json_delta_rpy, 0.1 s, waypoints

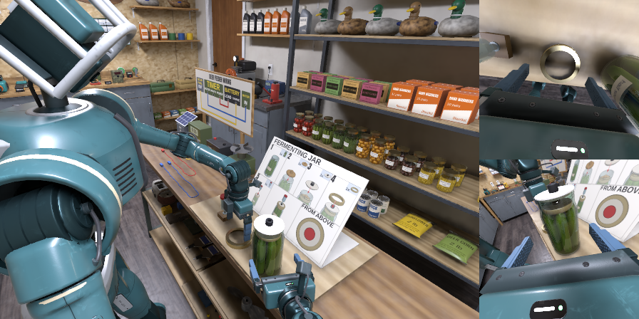R 449 -118 125, 11 98 -17, 99 -12 0, 110. L 416 106 74, 1 2 -100, 21 -98 -2, 110. Camera 214 -573 663, 26 86 -44, 96 -29 1

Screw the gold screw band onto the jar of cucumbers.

{"right": {"position": {"x": -0.6, "y": 0.0, "z": -0.3}, "rotation": {"roll": -0.2, "pitch": -0.1, "yaw": -0.3}}, "left": {"position": {"x": 0.5, "y": 0.9, "z": -9.4}, "rotation": {"roll": -0.1, "pitch": 0.3, "yaw": 1.8}}}
